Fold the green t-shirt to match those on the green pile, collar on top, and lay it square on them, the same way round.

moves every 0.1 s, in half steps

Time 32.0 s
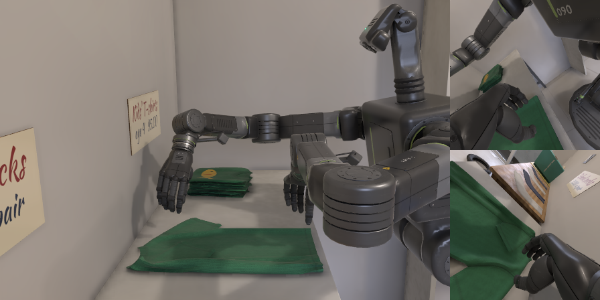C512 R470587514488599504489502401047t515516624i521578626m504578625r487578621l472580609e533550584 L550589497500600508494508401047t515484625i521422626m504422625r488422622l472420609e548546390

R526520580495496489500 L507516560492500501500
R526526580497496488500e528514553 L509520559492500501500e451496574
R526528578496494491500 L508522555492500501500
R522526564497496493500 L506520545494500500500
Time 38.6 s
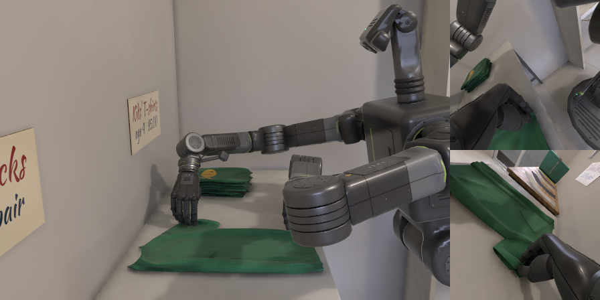C512 R476606532500600500493500400000t515536625i521551626m504550626r487549622l472550610e540561595 L551606509499600501493501400000t515461625i521447626m504448626r488453622l472451609e537554407

Rt502524491i499487495m501494497 L501504497
Rt505537481i497479490m501490494 Li497523489
R504506498t505540478i497476489m501489494
hold
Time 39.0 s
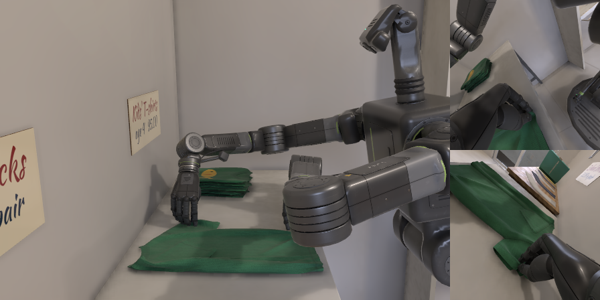C512 R476607531500600500493500400000t515540624i522550626m503549625r487547622l472549609e540561595 L551607509500600501493501400000t515459625i521446626m505449625r488453622l472451609e537554407

Rm502489494
Rt506539478 Li498524488
hold
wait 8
R502496499 L501502497500498500500
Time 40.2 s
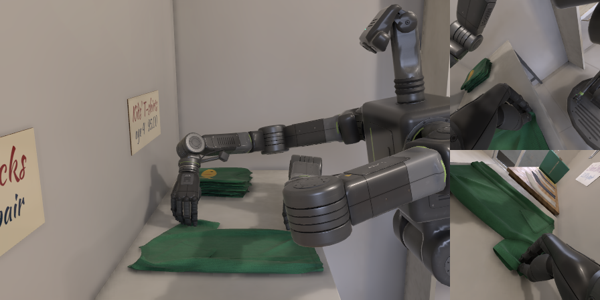C512 R476607531500600500493500400000t515540624i521550626m505549625r487547622l472549609e540561595 L551607508500600501493501400000t515459625i521446626m505449625r488453622l472451609e537554407

R501488497502500499500 L501498497502498499500
R501472491504500498500 L500494496504500498500
R500460485506500500500 L500490496506500500500
R501454480509500501500 L502486495506500500500
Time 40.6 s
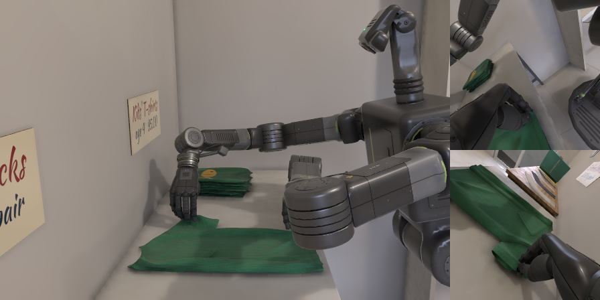C512 R475601530501600503493503400000t515540624i521550626m505549625r487547622l472549609e539559594 L551605508500600504494504400000t515459625i521446626m505449625r488453622l472451609e538554405

R502458478509500501500 L504486494508500499500
R500460474508500499500 L501486493508500499500
R500464470510498498500 L501488491511500500500
R499468466511500500500i497476488 L500488489513500499500
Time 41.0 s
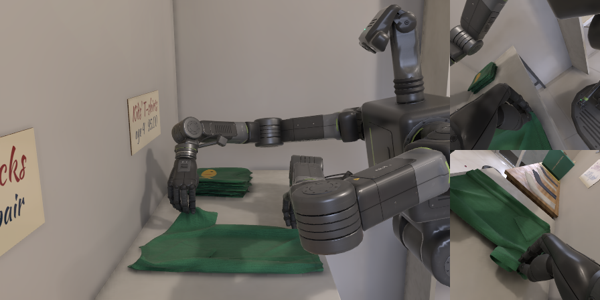C512 R475594525501600509494509401000t515540624i521550626m505549625r487547622l472549609e536554589 L551603507501600510494510401000t515459625i521446626m505449625r488453622l472451609e540554402

R499472461512500502500 L501490487513500499500
R500476459512500504500 L501490487513498499500
R500476457512498504500 L502490488513500499500
R500482457512498504500e483474459 L501492487513500499500
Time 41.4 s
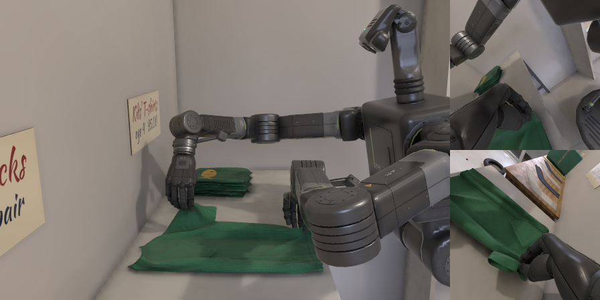C512 R475590517499598517494517402000t515540624i522550626m505549625r487547622l472549609e532549582 L551601505501598518494518402000t515459625i521446626m505449625r488453622l472451609e545556396

R499484455510500504500 L501494487513500499500
R499488455510500504500 L500496485514500498500
R499492455510500504500 L500498485514500498500
R499498455510500504500 L502498484514500498500
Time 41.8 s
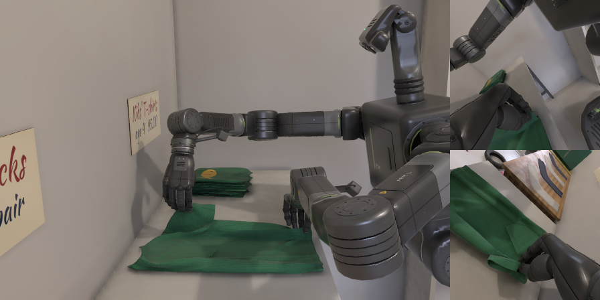C512 R474588510497597524494523403000t515540624i522550626m505549626r487547622l472549609e530545574 L551601502502596526494526404000t515459625i521446626m505449625r488453622l472451609e550557389

R499502455510500503500 L503500486513500499500
R499506455510500503500 L501500487513500499500
R500510457509502505500 L501500487513500499500
R500514457509502505500 L501502487513500499500
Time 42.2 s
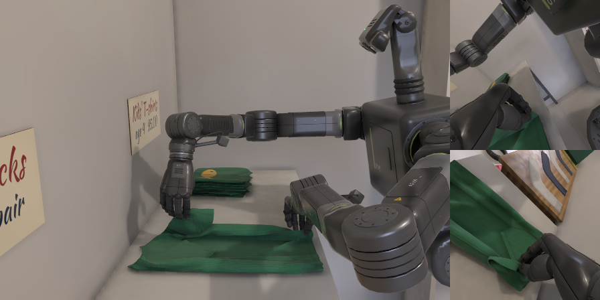C512 R474589501495595530493530405000t515540624i522550626m505549626r487547622l472549609e528544565 L551601500502594535494535406000t515459625i521446626m505449625r488453622l472451609e556559384

R500516459509502505500 L501502487513500499500
R500518459509500505500 L501502487513500499500
R499520461509500505500 L499502487513500499500
R500522463509500505500e499498451 L501502487513500499500
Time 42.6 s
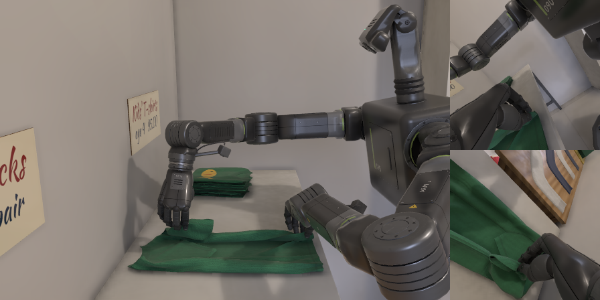C512 R473593493492593536491535407000t515540624i522550626m505549626r487547622l472549609e527545556 L551601497503590543495543410000t515459625i521446626m505449625r488453622l472451609e562561380

R501526465508502503500 L499504487513500499500
R500528468506500504500 L501506487513500499500
R501530471506500504500 L503506490511500500500
R500526478506500504500 L501506491508500499500
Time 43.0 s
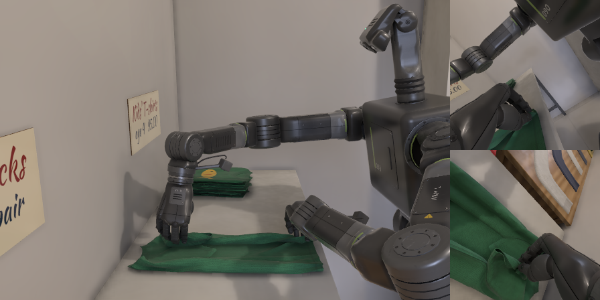C512 R473600486490591541490540409000t515540624i522550626m505549626r487547622l472549609e528546547 L550602494503586551495551414000t515459625i521446626m505449625r488453622l472451609e568564377

R500518485 L500504496506500500500
R501510493503500503500 L501502497
R502502499501500502500
L503498501
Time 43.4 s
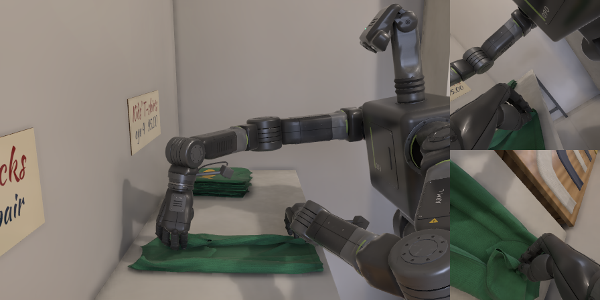C512 R473602484489590543489542410000t515540624i522550626m505549626r487547622l472549609e528547544 L550603494503585553495553415000t515459625i521446626m505449625r488453622l472451609e570566376

hold
R503498501
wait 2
L502498506
hold
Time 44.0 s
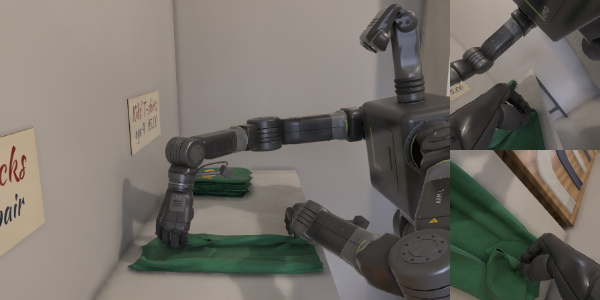C512 R473602484489590542489541410000t515540624i522550626m505549626r487547622l472549609e528547544 L550603494503585553495553415000t515459625i521446626m505449625r488453622l472451609e570566376

hold
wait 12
R502498499502500499500 L502500499
R502498495 L503500497503500501500
R501500487504500500500 L503500490504500500500
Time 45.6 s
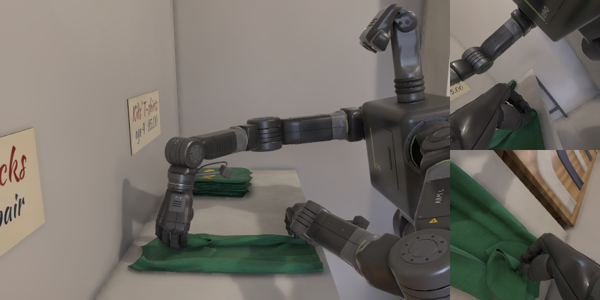C512 R473602483490590543489542410000t515540624i522550626m505549626r487547622l472549609e529547543 L550603494503585553495553415000t515459625i521446626m505449625r488453622l472451609e570566376

R500500485504500500500 L502500488506500500500
R499500481504500500500 L501500487
R499500483504500500500 L501500487504500500500
R501500487 L502500488
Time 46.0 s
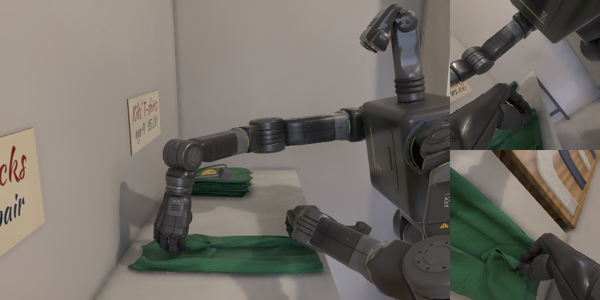C512 R472602480490588546489545411000t515540624i522550626m505549626r487547622l472549609e530546536 L550603491503583556495556417000t515459625i521446626m505449625r488453622l472451609e574567374

R501500491503500501500 L501500493504500498500
R501498497 L502500499502500499500
hold
hold
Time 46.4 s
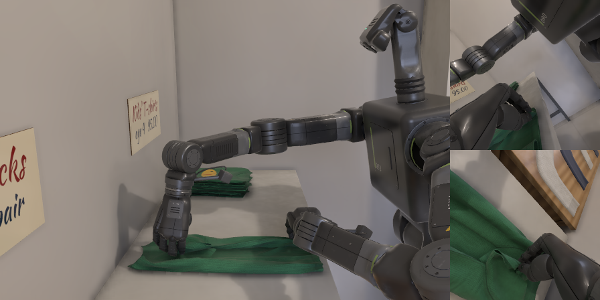C512 R472603478489588547489546412000t515540624i522550626m505549626r487547622l472549609e531546533 L550604490504582557495557418000t515459625i521446626m505449625r488453622l472451609e576568373

hold
L503496501
hold
R502498504
hold
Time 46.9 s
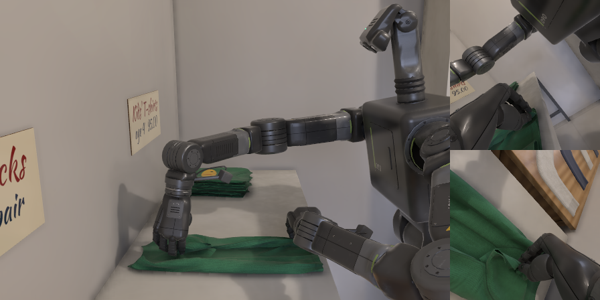C512 R472602479489588547489546412000t515540624i522550626m505549626r487547622l472549609e531546533 L550603490504582557495557418000t515459625i521446626m505449625r488453622l472451609e576568373

hold
hold
R503496503
hold
hold
